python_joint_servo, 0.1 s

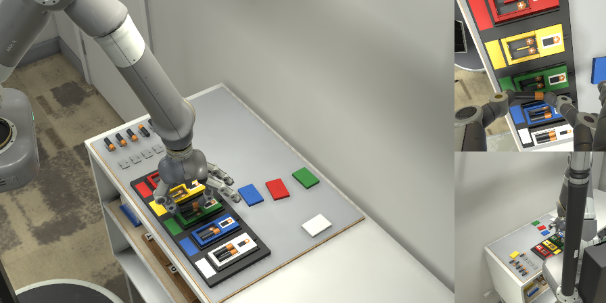R joints 24 33 6 124 -13 23 -18, 484 -134 85, 5 0 -100, 100 0 5, 47, tips 0 -37 176, 30 113 166, 0 33 178, -30 113 166. Torso joints 902. Base. Camera 299 -1163 1248, 19 70 -69, 96 -29 -2
arm.servo_j([0.411, 0.581, 0.104, 2.172, -0.222, 0.398, -0.313])
arm.gripper.move(0.047)
arm.move_thumb(0.000, -0.037, 0.176)
arm.move_index(0.030, 0.113, 0.166)
arm.move_middle(0.000, 0.033, 0.178)
arm.move_ring(-0.030, 0.113, 0.166)
torso.move(0.902)
base.move(0.000, 0.000, 0.000)

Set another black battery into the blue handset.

arm.servo_j([0.545, 0.644, 0.173, 2.066, -0.309, 0.460, -0.557])
arm.gripper.move(0.031)
arm.move_thumb(0.000, -0.035, 0.175)
arm.move_middle(0.000, 0.029, 0.177)
arm.move_ring(-0.030, 0.114, 0.166)
